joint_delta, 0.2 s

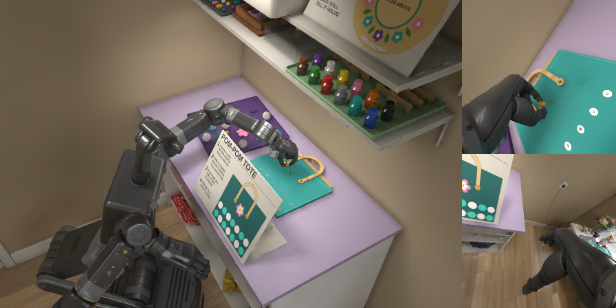R joints 58 111 17 123 118 -94 37, 320 -346 1044, 0 0 -100, 100 0 0, 96, tips 15 -12 123, 21 106 124, 4 106 125, -13 107 122, -28 104 102. L joints 119 46 -85 93 65 -87 55, 646 257 878, -2 10 -99, -98 -18 0, 5, tips 15 -32 124, 16 -60 125, 7 -44 68, -10 -41 60, -22 -40 54. Torso joints 101. Base. Camera 514 -955 2060, -6 73 -68, 100 6 -3

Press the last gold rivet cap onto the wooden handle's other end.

R499500500500499501500500 L472555538510536565517495t500496499i500503499m500500500r500500500l500500500 B500500500
